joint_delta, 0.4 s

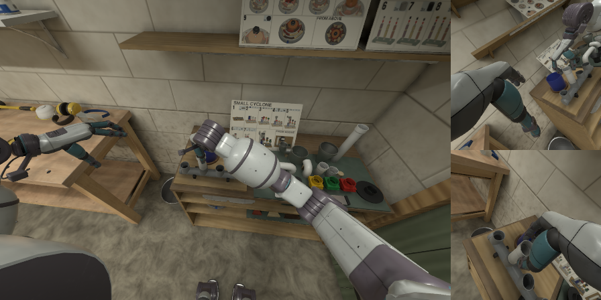R joints 50 13 -60 112 21 -88 40, 557 176 197, 1 0 -100, 87 50 1, 45, tips 22 25 153, 31 91 155, 5 89 154. L joints -13 41 46 126 87 -69 -29, 444 482 335, 36 -20 -91, -79 45 -41, 119, tips 21 14 152, 30 -130 154, 6 -130 154. Torso joints 557. Base. Camera 121 9 755, 65 7 -75, 11 -99 0

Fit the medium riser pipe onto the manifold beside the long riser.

R521504511518524474503516t499492500i499508500m500510500 L500500501501500500501500 B500500500
